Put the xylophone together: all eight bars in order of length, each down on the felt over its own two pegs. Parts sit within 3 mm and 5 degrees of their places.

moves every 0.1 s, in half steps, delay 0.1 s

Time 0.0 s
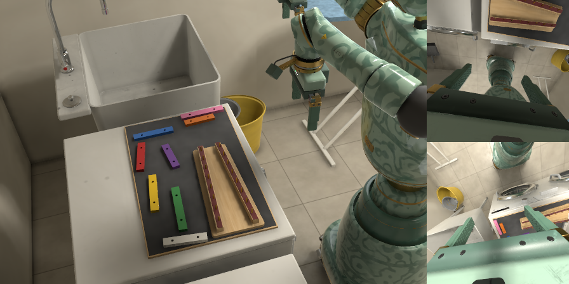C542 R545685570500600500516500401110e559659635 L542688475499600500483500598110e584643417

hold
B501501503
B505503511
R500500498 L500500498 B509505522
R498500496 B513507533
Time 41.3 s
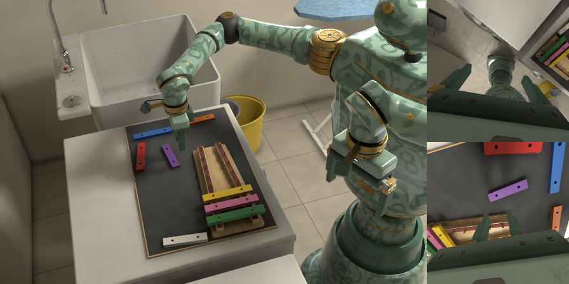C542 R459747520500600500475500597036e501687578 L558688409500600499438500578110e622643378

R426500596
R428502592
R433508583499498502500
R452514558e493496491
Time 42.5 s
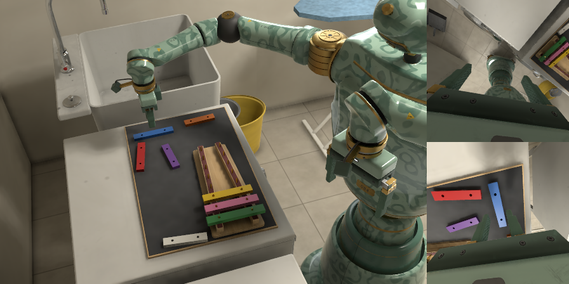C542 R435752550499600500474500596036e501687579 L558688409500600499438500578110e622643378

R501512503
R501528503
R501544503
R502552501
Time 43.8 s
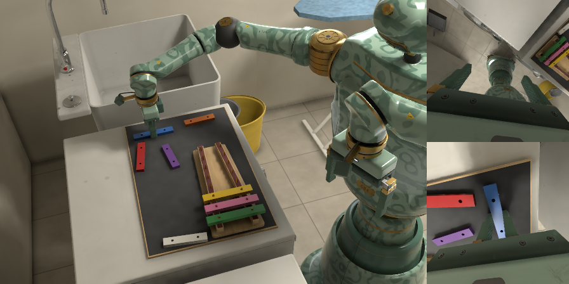C542 R435764551499600500474500596022e500691577 L558688409500600499438500578110e622643378

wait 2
R503482499
R504460498
R512432488
R525418473
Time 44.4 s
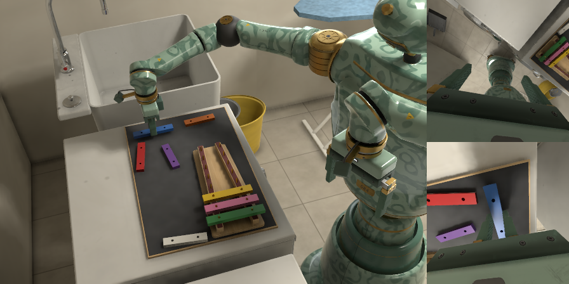C542 R436760550499600500474500596022e501690578 L558688409500600499438500578110e622643378

R548436445
R569464422
R578484411
R581494409499502497500
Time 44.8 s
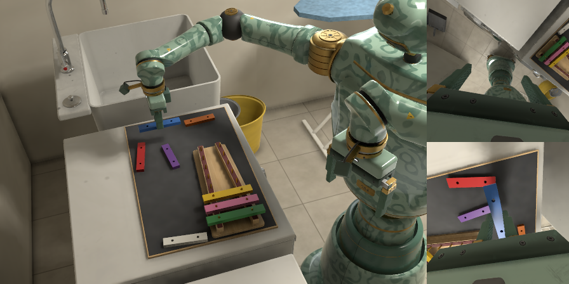C542 R445747539498600500474499596022e503687582 L558688409500600499438500578110e622643378

R583500410
R581500409
R581500406
R582500407500502500500e474496457
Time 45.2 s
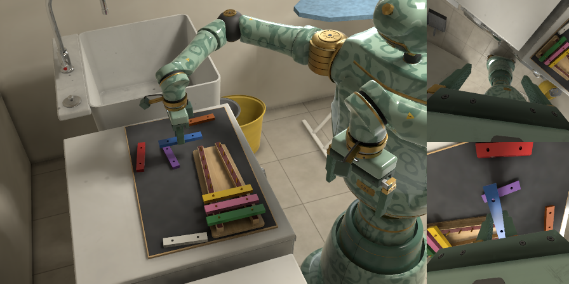C542 R462746519499600500475500597022e501687579 L558688409500600499438500578110e622643378

R582500407
R581500409
R578504411
R570508420
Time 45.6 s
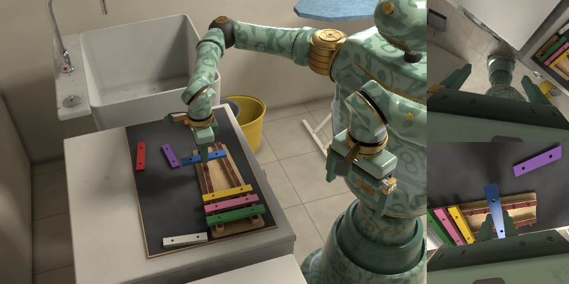C542 R480746498498600500476499597022e495687568 L558688409500600499438500578110e622643378

R551516444
R530520469
R514516487
R504508498
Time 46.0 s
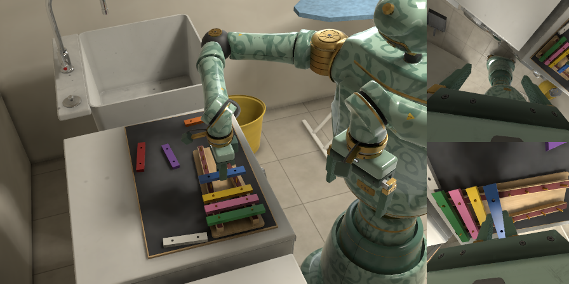C542 R491750485499600500476500597022e491690557 L558688409500600499438500578110e622643378

hold
R500500500
hold
hold
hold
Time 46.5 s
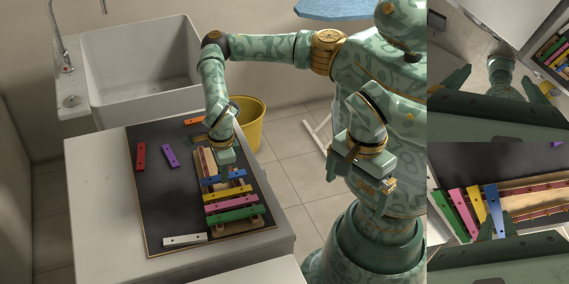C542 R491751485499600500476500597022e491690557 L558688409500600499438500578110e622643378

R502500501
R503504499
R503506499
R500508500
R500510500
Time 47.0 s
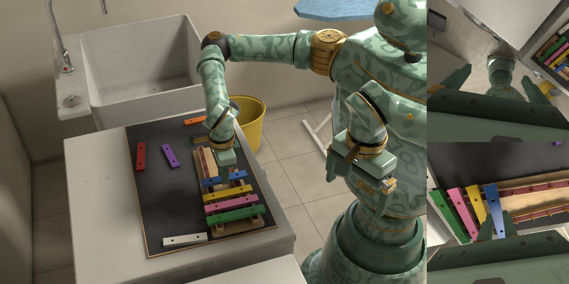C542 R492752484499600500475500597022e491691556 L558688409500600499438500578110e622643378

R500510500
R502510501
R502510501
R500510500
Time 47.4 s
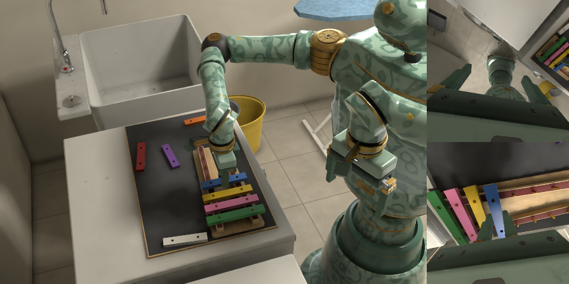C542 R492754484499600500476500597022e491692556 L558688409500600499438500578110e622643378

R500510500
R502508501
R502506501
hold
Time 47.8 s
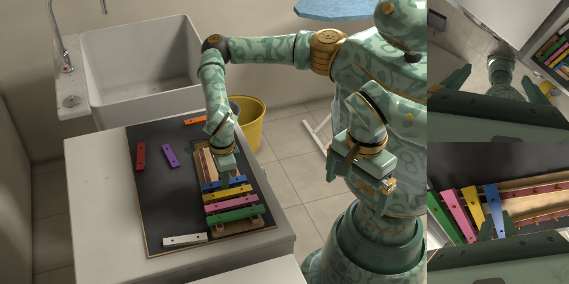C542 R492757484499600500476500597022e491693556 L558688409500600499438500578110e622643378

R500500500
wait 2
R500500500500502500510
R500500500500502500506
hold
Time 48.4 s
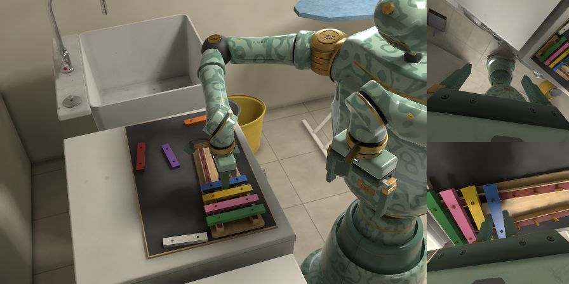C542 R492757484499600500476500597032e491693556 L558688409500600499438500578110e622643378

hold
hold
hold
R502480501
R495460504500496500500
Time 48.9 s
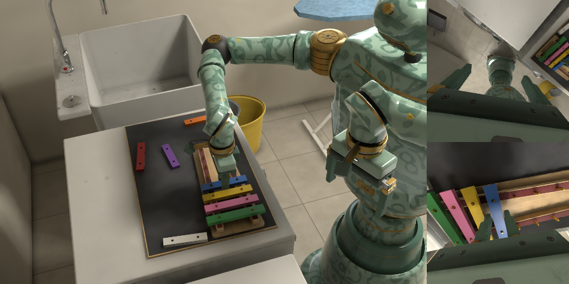C542 R492757484499600500476500597028e491693556 L558688409500600499438500578110e622643378

R466454522500478500500
R435460541498458499503
R416476553499448497500
R408492558500442500500
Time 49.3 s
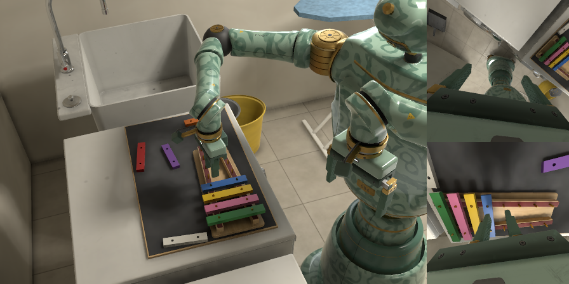C542 R484748489500600499460501592031e492688561 L558688409500600499438500578110e622643378

R407498557499440502500
R407500557499440502505
R406500558500440500500
R403500559502438501500
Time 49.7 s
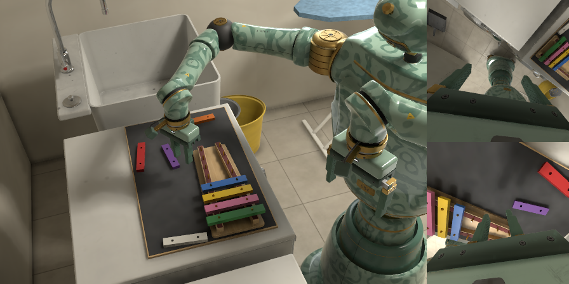C542 R463747502500600499425501566036e495686567 L558688409500600499438500578110e622643378

R404500557501438503500
R407500557499440502500
R409502556499442502500
R415506550501446503500
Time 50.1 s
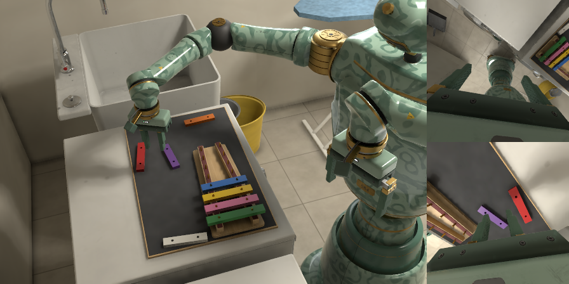C542 R442747515501600499403502525036e494685565 L558688409500600499438500578110e622643378

R438514535501462503500
R463520520501478503500
R485516510501488503500
R496508502
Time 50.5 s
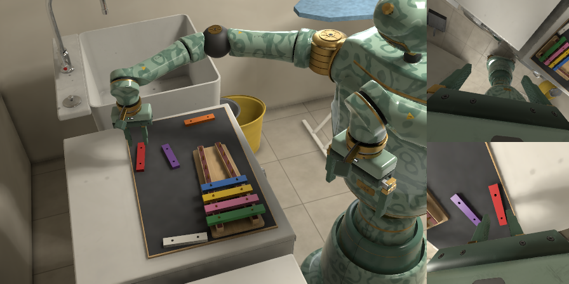C542 R428750524501600499400501496036e491686558 L558688409500600499438500578110e622643378

hold
hold
hold
R500500500
hold
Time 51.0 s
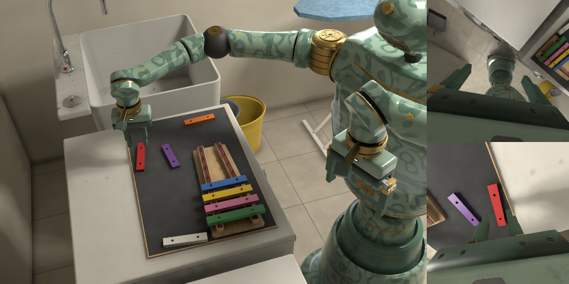C542 R428752524500600499400500494036e491687557 L558688409500600499438500578110e622643378

hold
R502514501
R502530501
R502544501
R502552501
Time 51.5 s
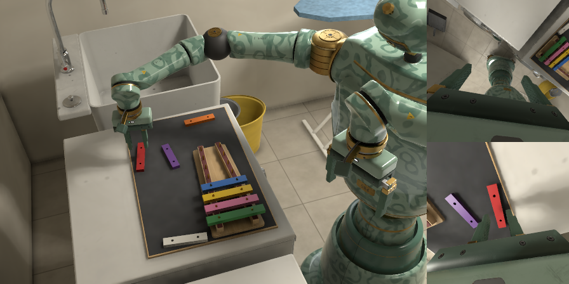C542 R428754524500600499400500494036e491689557 L558688409500600499438500578110e622643378

R502544501
R502528501
R500510500
hold
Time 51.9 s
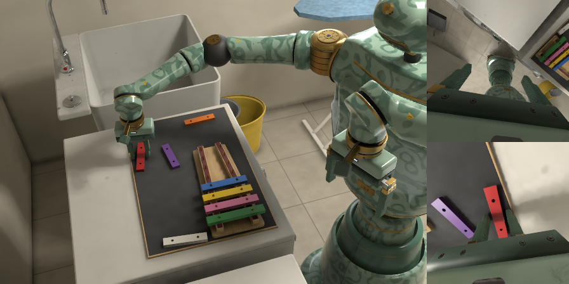C542 R428764524500600499400500494036e491693555 L558688409500600499438500578110e622643378

hold
R502500501502500501464
hold
R500498500
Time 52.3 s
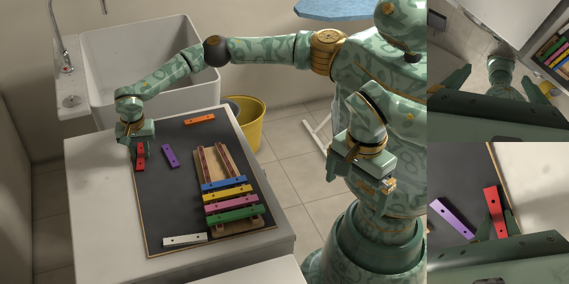C542 R428765524500600500400500494022e491693555 L558688409500600499438500578110e622643378

hold
hold
hold
R502482501
R503462499
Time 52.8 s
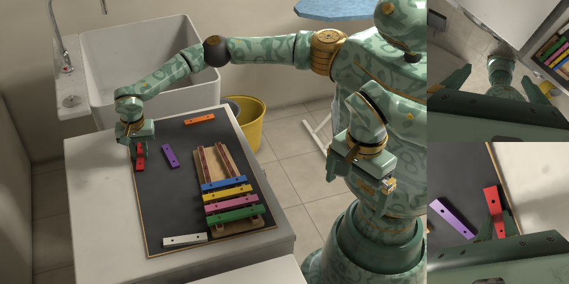C542 R428764524500600500400500494022e491693555 L558688409500600499438500578110e622643378

R515436495500508500500
R530420488500520500500e509456533
R555432477500534500500
R577458464501548498500
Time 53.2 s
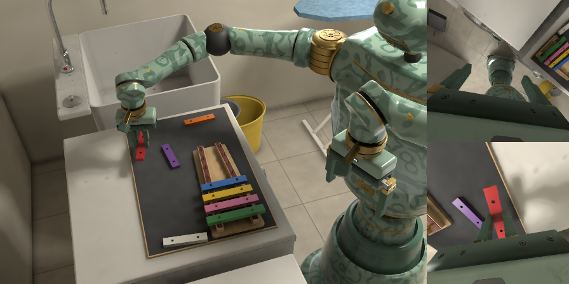C542 R432750522499600500400499504022e492686560 L558688409500600499438500578110e622643378

R586482460499556497500
R586494460499556497500
R588498461501556498500
R589500459500556500500
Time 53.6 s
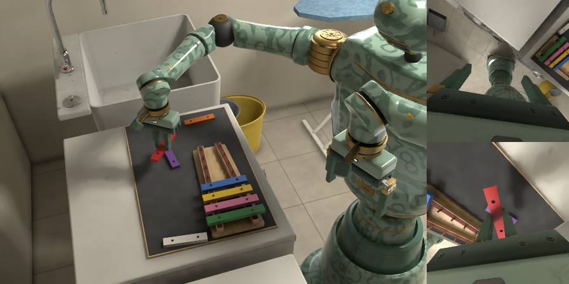C542 R451747513499600500410499544022e495684569 L558688409500600499438500578110e622643378

R589500459498556499500
R586500460499556497500
R589502459501558498500
R587502458501556498500
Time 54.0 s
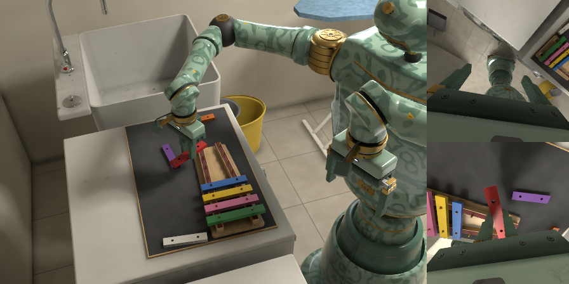C542 R470747504499600500437499577022e496686571 L558688409500600499438500578110e622643378

R583504461499552497500
R574508465498548499500
R554514476500534500500
R531518486501520498500
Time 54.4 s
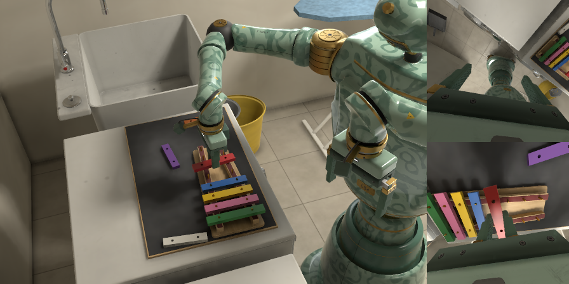C542 R487748495499600500470500595022e495688567 L558688409500600499438500578110e622643378

R514514492498510499500
R504508498
R502504501500500500500
hold
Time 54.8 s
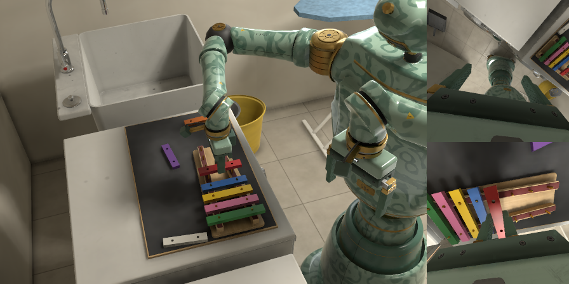C542 R489751494500600500476500597022e494690566 L558688409500600499438500578110e622643378

hold
hold
R501500503
R501504503
R502508501
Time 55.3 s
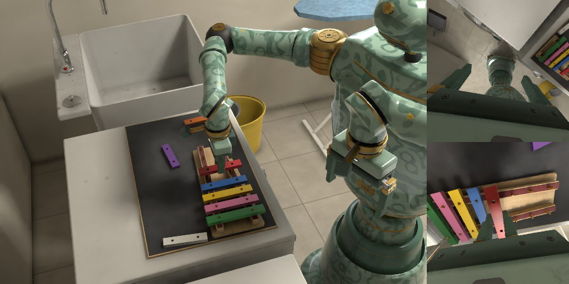C542 R489751494500600500476500597022e494690566 L558688409500600499438500578110e622643378

R500510500e499496497
R500510500
R502510501
R502512501
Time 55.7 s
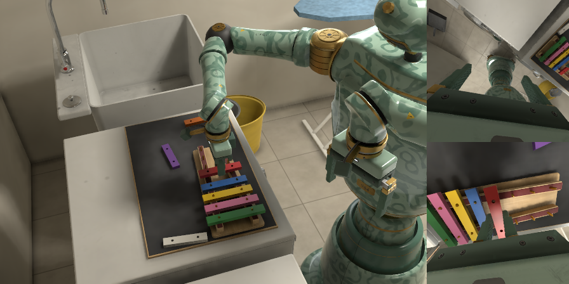C542 R489753494500600500476500597022e494689566 L558688409500600499438500578110e622643378

R500510500
R502510501
R502510501
R502508501
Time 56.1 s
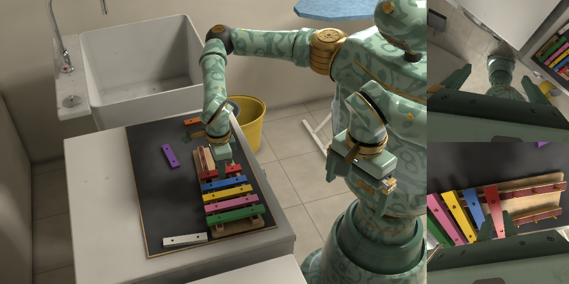C542 R489756494500600500476500597022e494691565 L558688409500600499438500578110e622643378

R500506500
hold
hold
R502498501499500502510
